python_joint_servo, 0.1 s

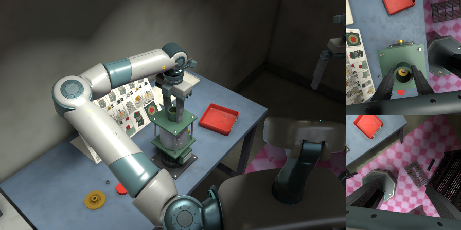R joints 147 55 -114 108 -53 104 -130, 455 -345 418, 1 0 -100, 0 -100 0, 128. L joints 120 41 -103 111 -67 88 18, 533 195 268, 0 0 -100, -75 -66 0, 46. Torso joints 618. Base. Camera -313 318 1088, 71 -10 -69, -14 -99 0
right.servo_j([2.571, 0.965, -1.985, 1.877, -0.932, 1.821, -2.265])
right.gripper.move(0.128)
left.servo_j([2.099, 0.710, -1.804, 1.938, -1.163, 1.542, 0.320])
left.gripper.move(0.046)
torso.move(0.618)
base.move(0.000, 0.000, 0.000)

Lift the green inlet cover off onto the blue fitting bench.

right.servo_j([2.573, 0.968, -1.985, 1.881, -0.931, 1.821, -2.263])
left.servo_j([2.149, 0.714, -1.780, 1.906, -1.110, 1.598, 0.298])
left.gripper.move(0.036)
